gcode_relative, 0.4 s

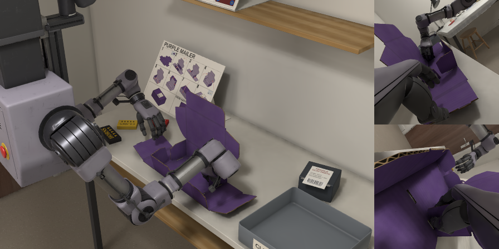R 589 -109 778, 45 12 -89, -9 99 8, 6, tips 16 45 123, 21 58 124, 5 73 122, -13 70 122, -33 72 109. L 549 250 830, 1 -20 -98, -9 97 -20, 55, tips 15 -12 125, 24 -82 125, 5 -82 125, -14 -82 121, -36 -83 110. Base. Camera -386 -1232 1872, 52 69 -50, 79 -61 -2

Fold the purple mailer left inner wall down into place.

T1 G91 G1 X0.0 Y0.0 Z0.0 A0.0 B0.0 C0.0 S0.0
T2 G91 G1 X-0.2 Y-13.8 Z-34.9 A-1.9 B-0.2 C-0.1 S56.6
